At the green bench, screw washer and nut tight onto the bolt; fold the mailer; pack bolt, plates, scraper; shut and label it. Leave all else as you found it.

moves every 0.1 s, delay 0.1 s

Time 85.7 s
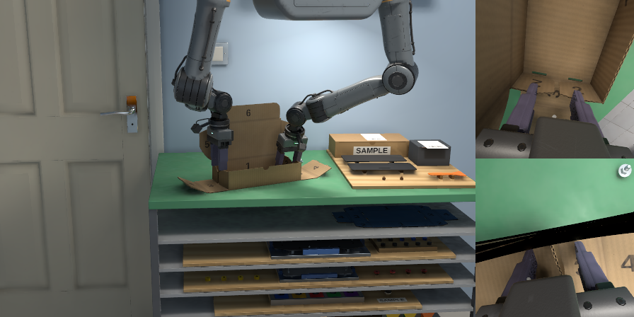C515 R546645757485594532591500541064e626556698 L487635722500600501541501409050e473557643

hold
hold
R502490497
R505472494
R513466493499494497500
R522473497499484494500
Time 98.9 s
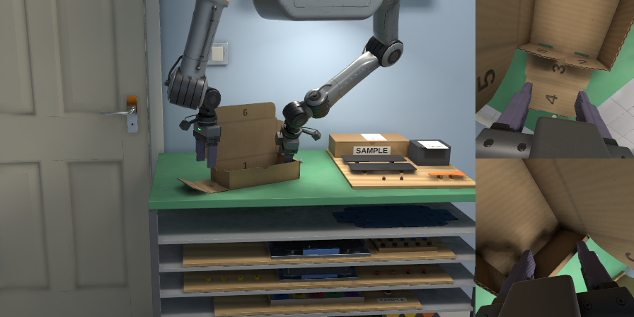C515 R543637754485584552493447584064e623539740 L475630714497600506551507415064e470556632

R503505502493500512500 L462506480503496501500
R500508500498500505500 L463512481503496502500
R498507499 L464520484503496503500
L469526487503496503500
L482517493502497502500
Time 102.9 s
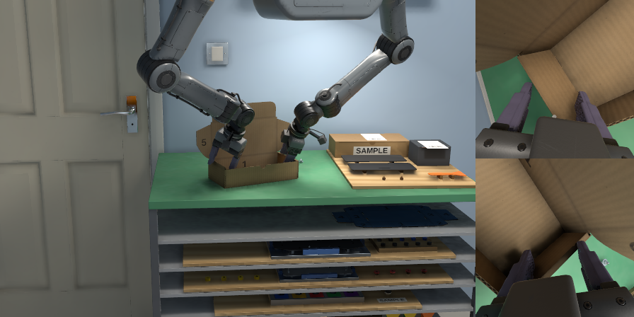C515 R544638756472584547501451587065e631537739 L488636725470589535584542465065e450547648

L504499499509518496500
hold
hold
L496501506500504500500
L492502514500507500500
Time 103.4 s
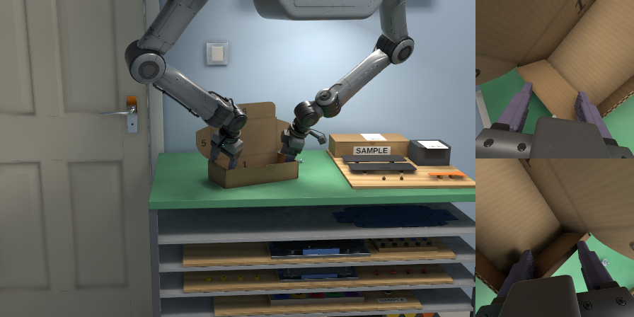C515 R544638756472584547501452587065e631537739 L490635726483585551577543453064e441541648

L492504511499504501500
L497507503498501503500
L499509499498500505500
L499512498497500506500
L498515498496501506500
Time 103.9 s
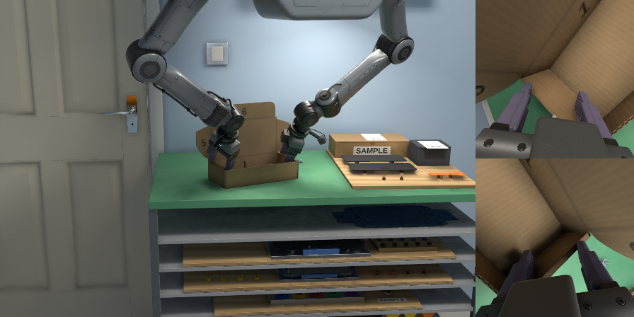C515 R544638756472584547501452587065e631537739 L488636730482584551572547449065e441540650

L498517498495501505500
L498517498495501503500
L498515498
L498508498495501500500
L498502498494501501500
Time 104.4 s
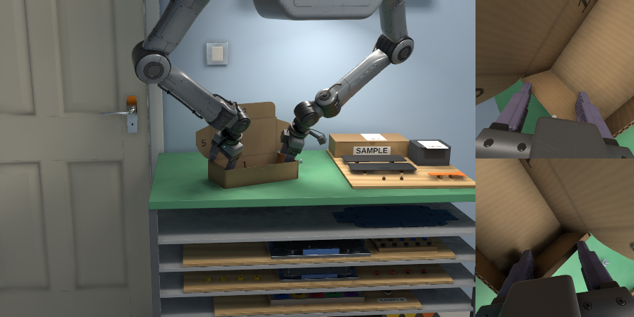C515 R544638756472584547501451587065e631537739 L488636730474583550567553448066e444542655

L498500497494500502500
L497500497494500504500
L495502496494500507500
L493503495494500510500
L493504495495500509500
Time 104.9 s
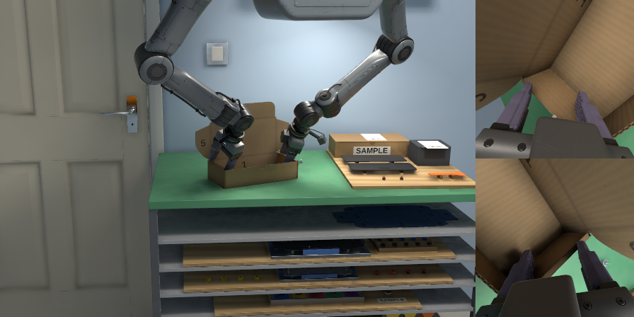C515 R544638755471584547501452587065e631537739 L487636730467584544563554444065e445542656

L493506495496500507500
L494507496496500507500
L494508496495500508500
L495507496495500509500
L496507497495500510500
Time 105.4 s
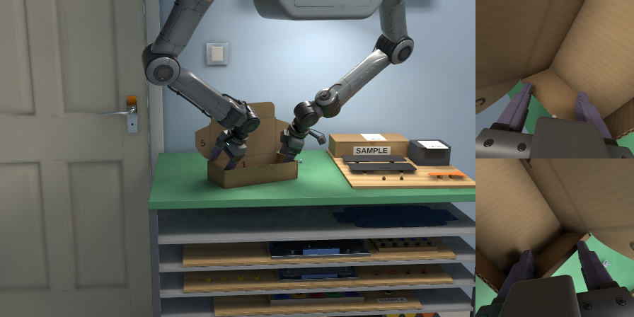C515 R543638755471584546501452588065e631537739 L487637730457582539556558441064e450544661

L497507497494500510500
L497507498494500509500
L498508498495501507500
L499509498496501505500
L499511499
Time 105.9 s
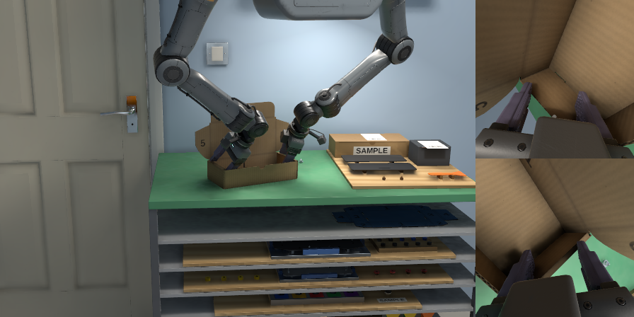C515 R543638755471584546501452588065e631537739 L486638730444576533547562437065e456545667

L499512498
L499512498
L499513498
hold
L499512499497501496500
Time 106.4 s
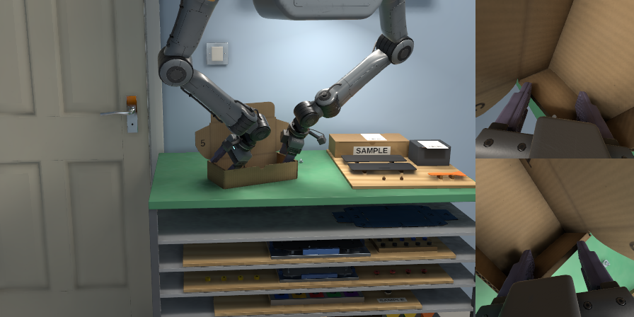C515 R543638755471584546501452588065e631537739 L487639730442574534545564438066e459545669

L501510499498501493500
L502507499499501489500
L503505500501501486500
L504504500502501486500
L503504500501501490500
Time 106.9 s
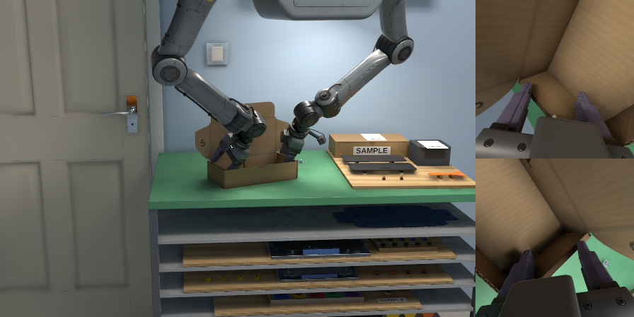C515 R543638755471584546501452588065e631537739 L487639730451578538552561441065e455545666

hold
L502505499498500497500
hold
hold
L499500498501501492500
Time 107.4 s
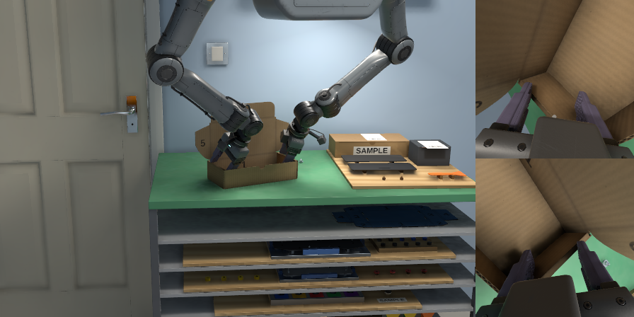C515 R543638755471584546501452588065e631537739 L487638730455580539555559441065e452544663

L497494497503501487500
L497494497504500486500
L502496499505500488500
L502499499
L499500499499500500500
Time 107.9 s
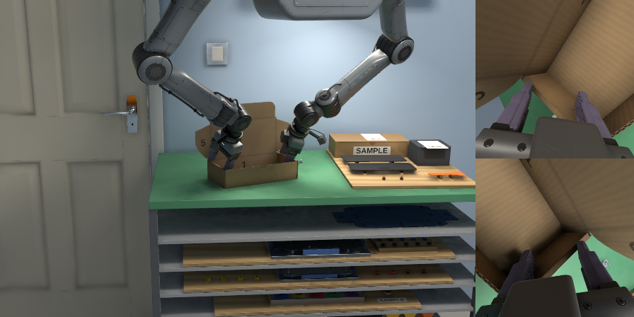C515 R544638755471584546501452588065e631537739 L486636729471584545565552444064e445542654

L497502498497500506500
L496503497496500509500
L497503498496500508500
L496504498497500506500
L496506498497500506500
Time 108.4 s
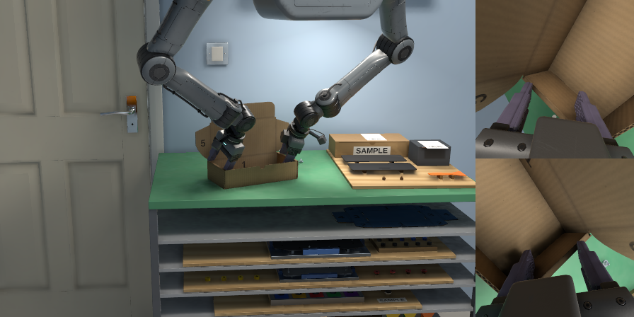C515 R544638755471584546500452588065e631537739 L486636729462583541559555442064e447543657

L496506497497500507500
L496506497496500508500
L496505497495500509500
L496504498495500510500
L496505498496500510500
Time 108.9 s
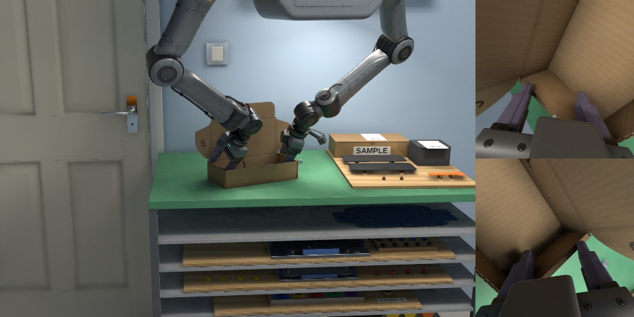C515 R544638755471584546500452588065e631537739 L486638729452580536553559438064e452544662

L496506498496500508500
L496507497497500506500
L496509497
L496511497
L496512497
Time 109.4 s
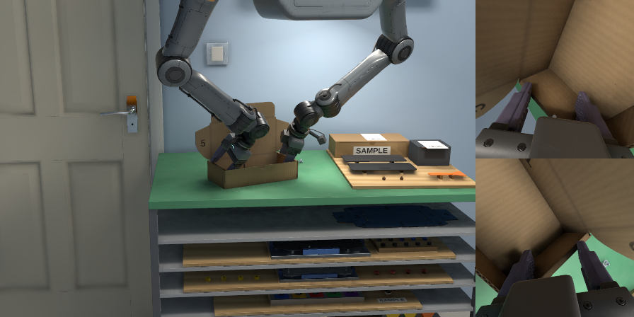C515 R544638755471584546500452588065e631537739 L487639730444576533547562438066e458546667

L496513497
L496513497
hold
L498510497497502494500
L499508498499502490500
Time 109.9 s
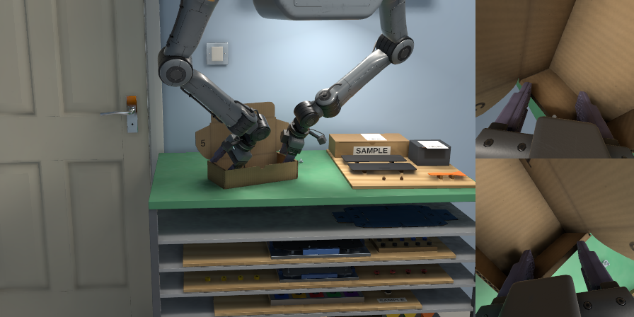C515 R544638755471584546500452588065e631537739 L487639730442574534546564439066e459545669

L500506498500502487500
L501504499501501486500
L501505499500501490500
L500506498499500495500
hold
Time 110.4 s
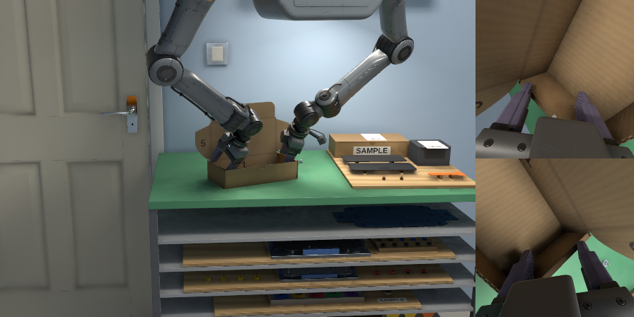C515 R544638755471584547501452587065e631537739 L487638730455580539555559441065e452544663

hold
R498486499503502489505 L500483498499500496505
R497467499506504480500 L499463496500499494500
R504466503501501482500 L490464487503490490500
R524479510494497487500 L485478475504481485500
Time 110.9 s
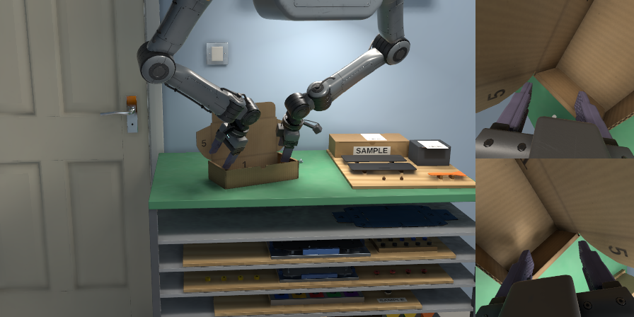C515 R542629755487585551494448585070e628537740 L486628729459583539560556443064e447542660

R540492514488493491500e537501477 L484490466505476483500
R544498516484492495500e533497480 L479495464506473483500
R543500520482492497500e523495489 L476496464506472483500e500498435
R542503520481491497500e511492501 L476496463505471483500e504493434
R531507524484492496500 L475496463506471483500e505488438
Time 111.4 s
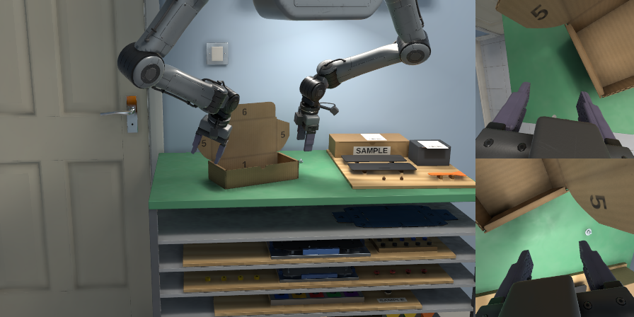C515 R564626763493596526477473594070e643537731 L475623710471591530593535486070e441541629

R515510530488493496500 L474495465506471483500e509486442
R498515534490493497500 L473495464506471483500e515486445
R488519539493493497500 L474495464506471483500e516483449
R483521540495493496500 L482497473504480488500
R481520538495494496500 L491498489501491495500
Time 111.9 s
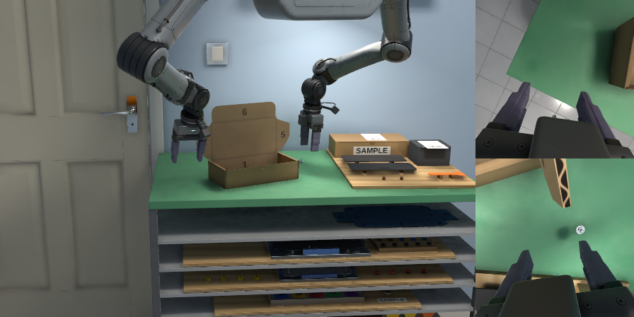C515 R568633781497600505463494593070e632536740 L462620690486595528592502539070e447534597

R485515532496496497500 L497500500500498499500
R494507517
R501503503500499499500 L501501499
hold
hold
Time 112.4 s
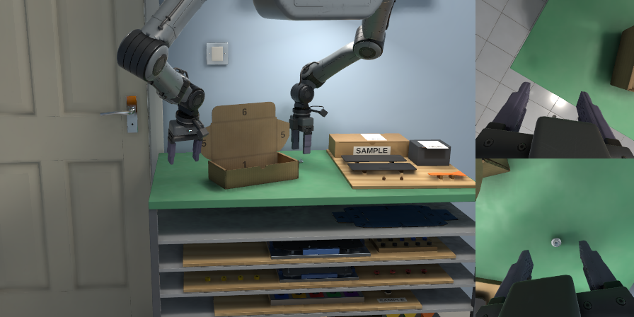C515 R563639791500600500457500590070e611534747 L461620689487595528591500542070e448532594

hold
R500501500
L500500501
R500501501
L500501501
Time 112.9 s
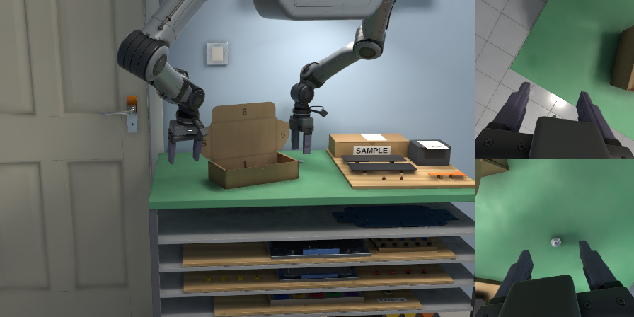C515 R563639792500600500457500590070e612534747 L461620689487595528591500542070e448532594

hold
hold
R501511501500501501466
R502522501
R501524500500501500500
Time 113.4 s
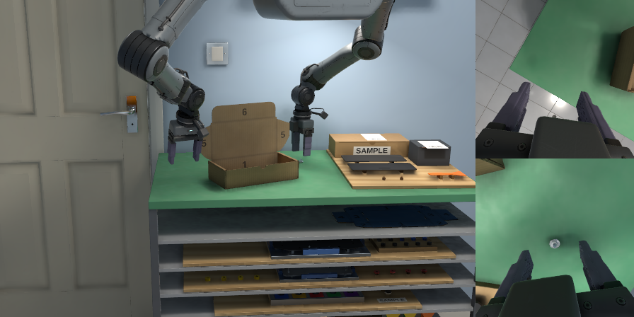C515 R563642792500600500458500591070e610534747 L461620689487595528591500542070e448532594

R499520500
R500512501
hold
hold
R500500500
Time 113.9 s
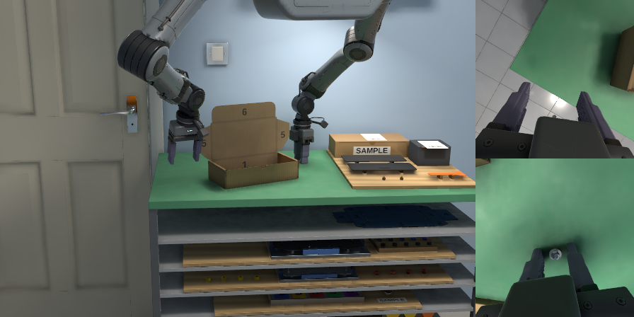C515 R563649792500600500458500591036e603536746 L461620689487595528591500542070e448532594

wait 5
R499500500
hold
hold
hold
R500500500500500500497
hold
hold
hold
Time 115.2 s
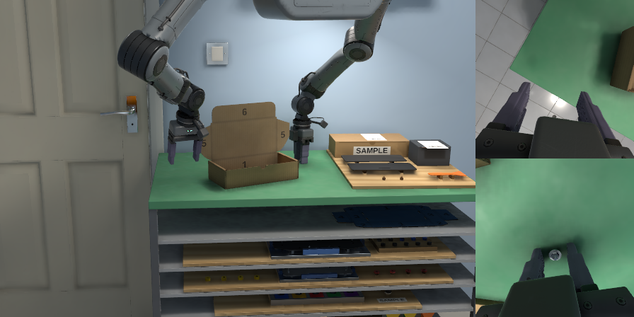C515 R563649792500600500458500591036e603536746 L461620689487595528591500542070e448532594

R500500500500500500497
hold
R500500500500500500497
hold
R500500500500500500497
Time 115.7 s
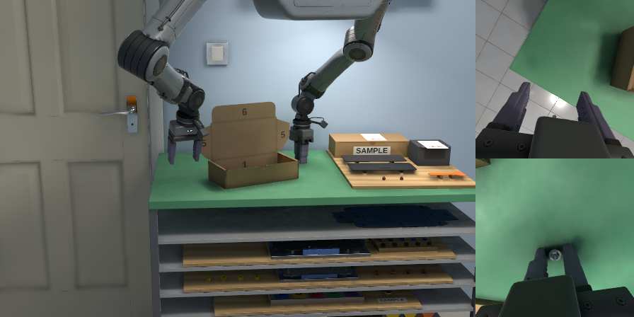C515 R563649792500600500458500591027e603536746 L461620689487595528591500542070e448532594

hold
R500500500500500500497
hold
R500500500500500500497
hold
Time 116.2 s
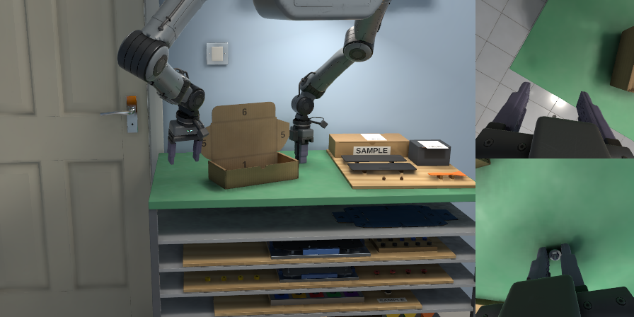C515 R563649792500600500458500591021e603536746 L461620689487595528591500542070e448532594

R500500500500500500497
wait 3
R503485493
R507469486
R515467475
R518472463
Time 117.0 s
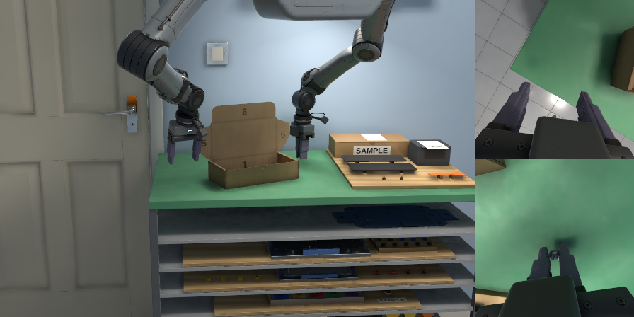C515 R564643789500600500458500591017e613536745 L461620689487595528591500542070e448532594

R517477455
R512480456
R498484461
R483488465
R468492469
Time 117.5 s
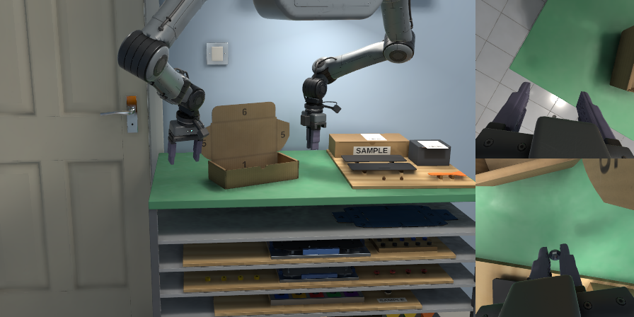C515 R570630768500600501458499591017e634536738 L461620689487595528591500542070e448532594

R457496473
R451498476
R452500477
R465510483
R482525491
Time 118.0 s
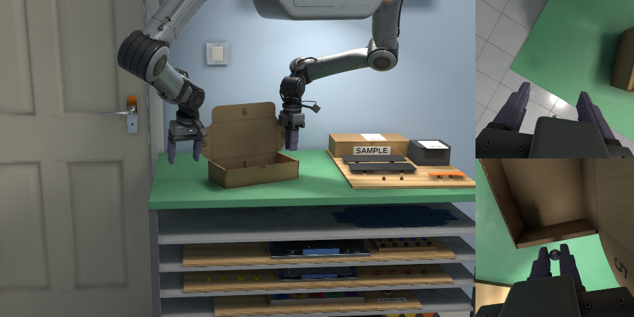C515 R547628753500600500458500591017e618543736 L461620689487595528591500542070e448532594

R495535496 L501500500
R499539499
R500534501
R500525501
R501514501
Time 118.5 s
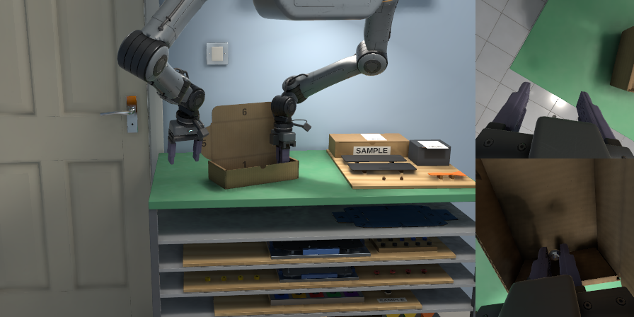C515 R542645751500600500458500591017e611546733 L461620689487595528591500542070e448532594

hold
R500500500
hold
R500500499500500500540
R500500500500500500540
R500500500500500500540
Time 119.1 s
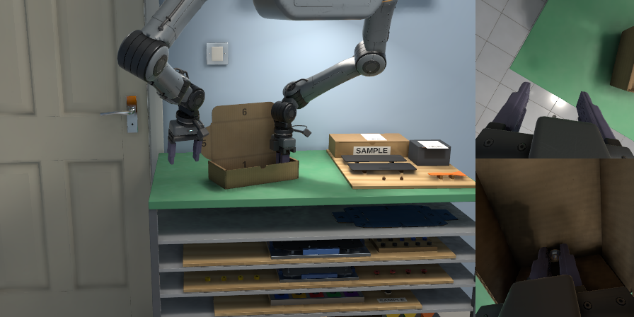C515 R542649751500600500458500591017e610546733 L461620689487595528591500542070e448532594

R500500500500500500540
R500500500500500500540
R500500500500500500540
R500500500500500500540
R500500500500500500531
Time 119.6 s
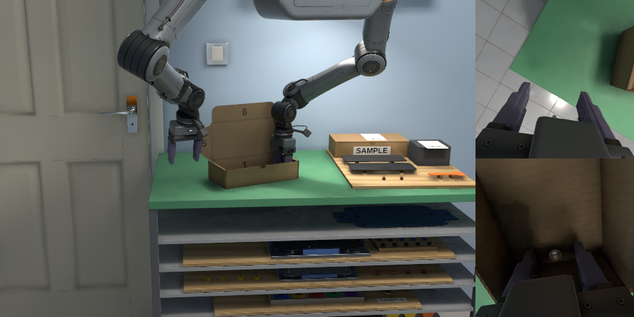C515 R542649751500600500458500591063e610546733 L461620689487595528591500542070e448532594

hold
hold
R500499500
R500484500
R500462500
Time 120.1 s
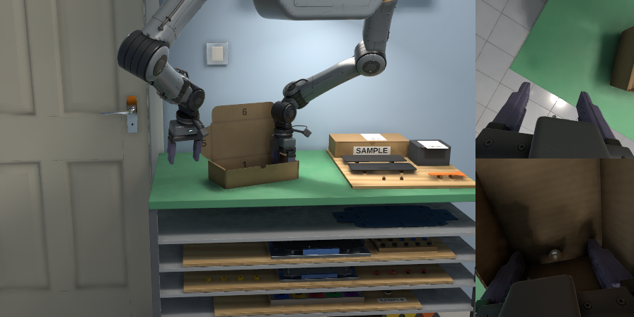C515 R542648751500600500458500591094e610546733 L461620689487595528591500542070e448532594

R502452501
R505452502
R519465505
R536481509
R549492511
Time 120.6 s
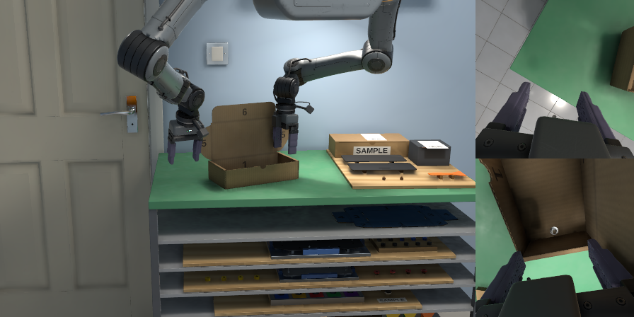C515 R545627752499600500458499591094e618544735 L460620689487595528591500542070e448532594

R551494512
R550495513
R550496514
R549497516500503500500
R548498519500508500500
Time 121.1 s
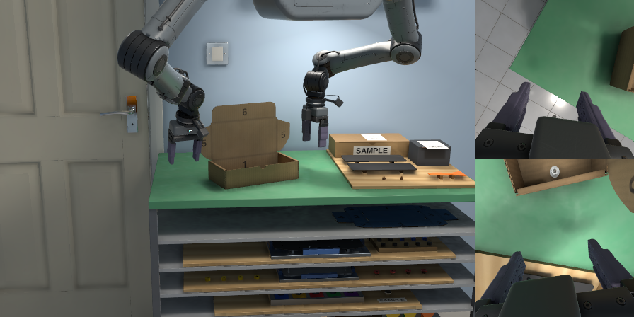C515 R573623758500600500458500591094e641536734 L461620689487595528591500542070e448532594

R548500520500510500500
R548500521500511500500
R547500522500511500500
R547501522500510500500
R547501521500510500500
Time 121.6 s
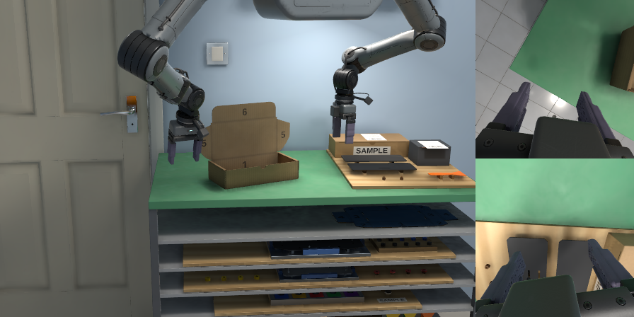C515 R600623769500600500476500597094e657525731 L461620689487595528591500542070e448532594

R548500521500511500500
R548500522500511500500
R547500521500510500500
R532500515500507500500
R513500506
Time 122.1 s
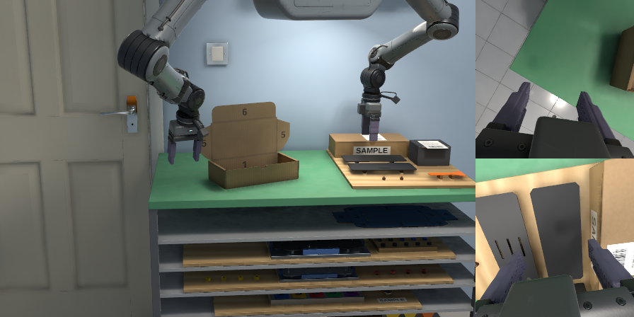C515 R626623781499600500495500600094e665517730 L461620689487595528591500542070e448532594

hold
hold
R500519500501500499500
R501537500
R499540499
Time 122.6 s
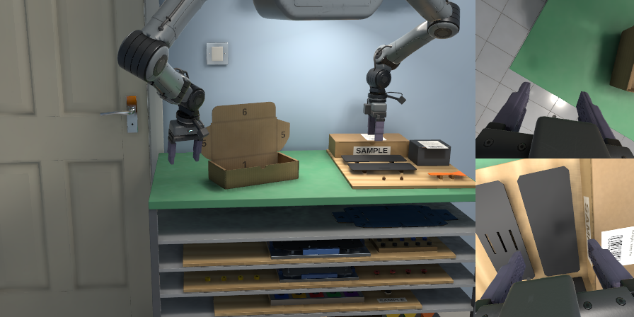C515 R630626783500600500498500600094e665518730 L461620690487595528591500542070e448532594

R500533501
R500526501
R500521499
R500512499
hold
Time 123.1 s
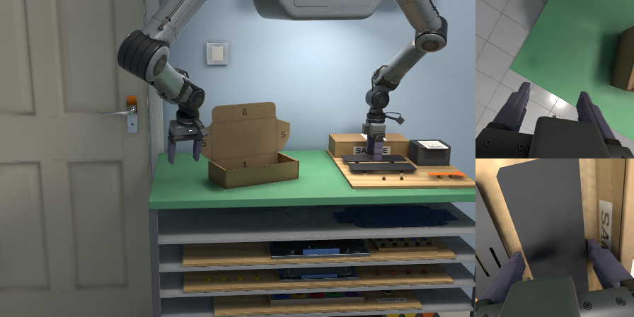C515 R630643783500600500498500600094e656527730 L461620689487595528591500542070e448532594

hold
hold
R500500500500500500495
hold
hold
R500500500500500500495
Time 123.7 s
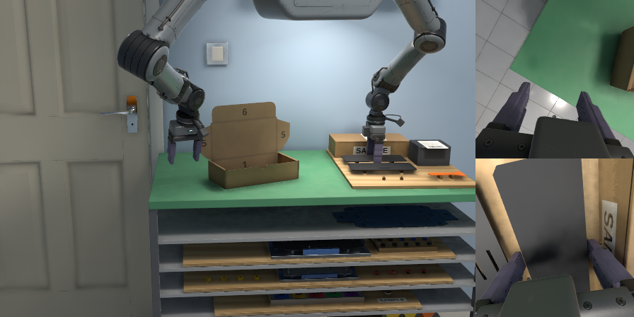C515 R630644783500600501498499600090e656528730 L461620689487595528591500542070e448532594

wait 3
R500500500500500500505
hold
hold
R500476500
R498454500
R494452498500498499500
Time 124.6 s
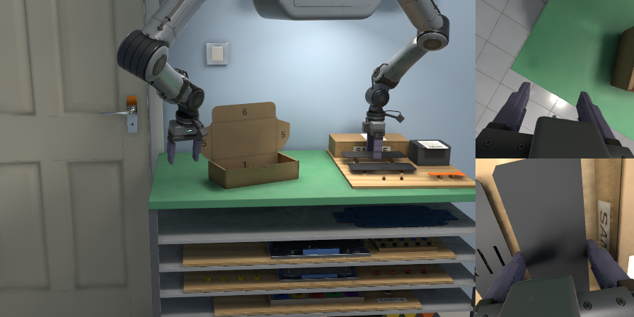C515 R629637783500600501498499600089e658525730 L460620689487595528591500542070e448532594

R484462493499496500500
R469477487499491500500
R459489483500486500500
R452497480500484500500
R451500480500485500500
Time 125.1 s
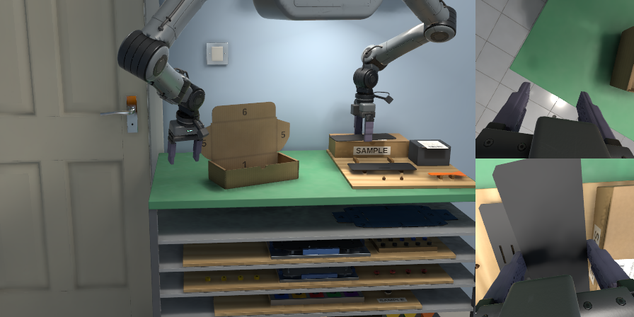C515 R615623777501600501481499598089e663519731 L461620689487595528591500542070e448532594

R451501480500485500500
R450501480499485500500
R450502480499490500500
R449503480500496500500
R448504479
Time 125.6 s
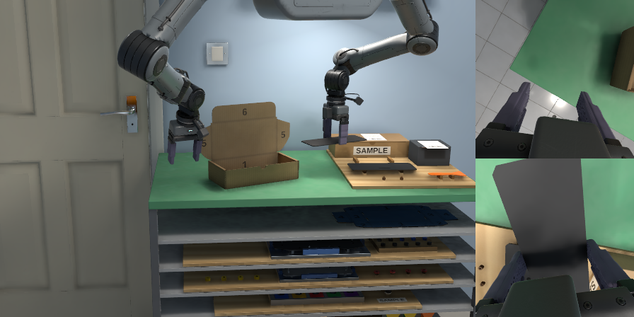C515 R587623766501600500459500591089e651529733 L461620689487595528591500542070e448532594

R448504479
R449504480
R450505480
R449505480500499500500
R449504481
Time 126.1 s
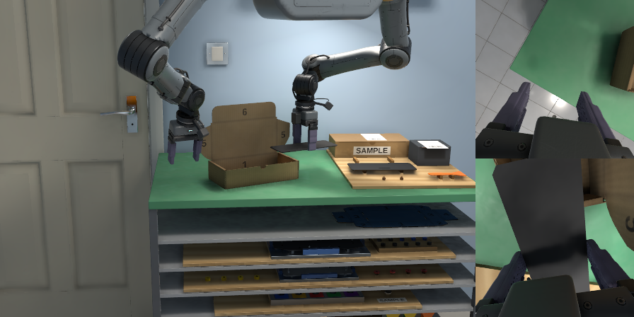C515 R558626754501600501458500591089e630541734 L461620689487595528591500542070e448532594

R450504481
R450505480
R450505480
R449504480
R449504481
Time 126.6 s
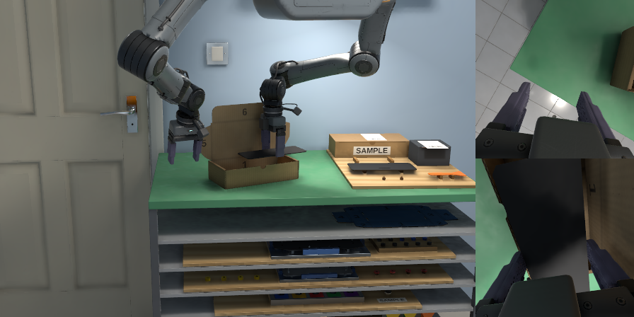C515 R530629744501600501458500591089e605546733 L461620689487595528591500542070e448532594

R453504482
R472502489
R492500496500500501500
R501500501
hold
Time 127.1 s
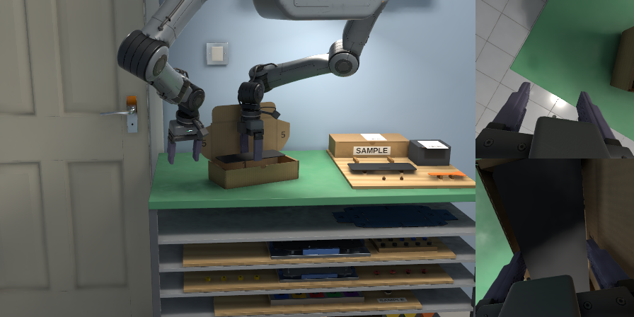C515 R515630738500600501458500591089e588546730 L461620689487595528591500542070e448532594

R500502500
R501514500
R502528501499500500500
R501533501
R500532501
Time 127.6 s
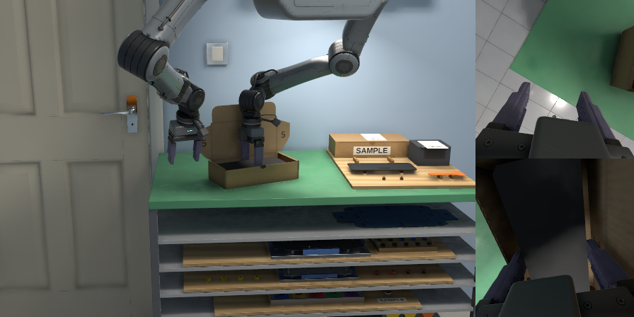C515 R515639738501600500458501591089e588546729 L461620689487595528591500542070e448532594

R500526500
R501519500
R500509500
R500502499
hold
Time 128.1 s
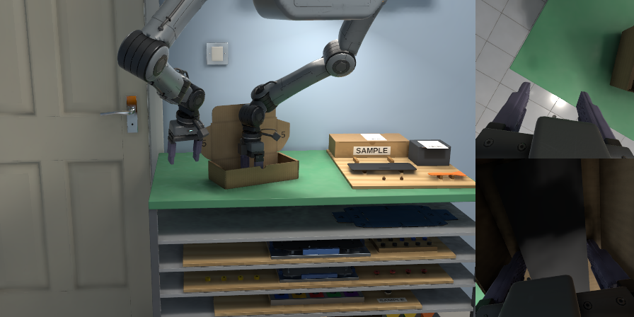C515 R515649738500600500458500591089e584546728 L461620689487595528591500542070e448532594

R501500500
R501500500500500500510
R500500500
hold
hold
hold
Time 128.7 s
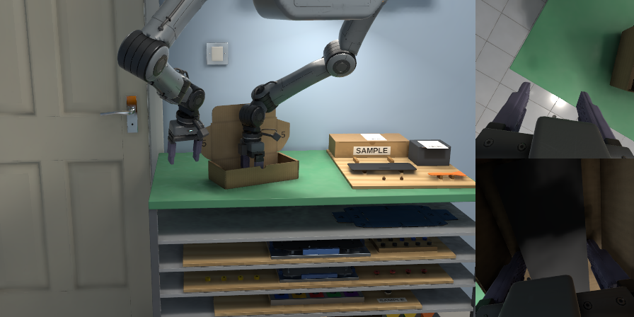C515 R515649738500600500458500591092e584546728 L461620689487595528591500542070e448532594

hold
R500497500
R500478500
R501459500
R503453502
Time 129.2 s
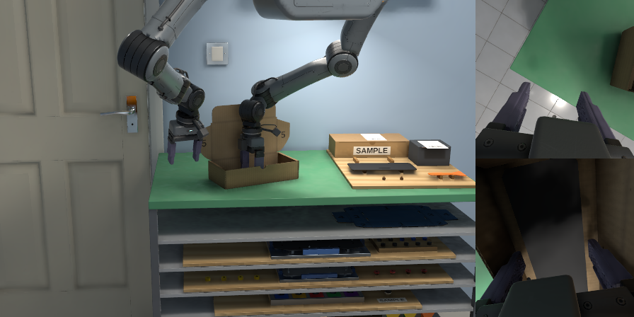C515 R515645738500600500458500591094e586546728 L461620689487595528591500542070e448532594

R508457504
R522471510
R537486515
R546495518
R547497518
